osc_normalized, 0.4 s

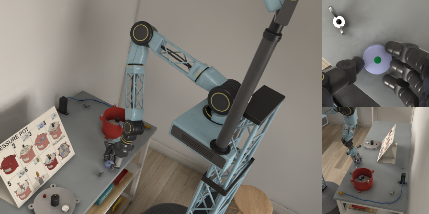R 427 264 31, 19 18 -96, 79 -61 4, 39, tips 0 -29 175, 30 22 177, 0 33 178, -30 24 177. Camera -314 1270 1355, 39 -72 -58, -77 -60 23

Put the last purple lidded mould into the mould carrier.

[0.255, -0.157, 0.361, 0.013, -0.047, -0.135, 0.68, 0.000, -0.036, 0.013, 0.000, 0.018, 0.004, 0.000, 0.007, 0.005, 0.000, 0.014, 0.003]
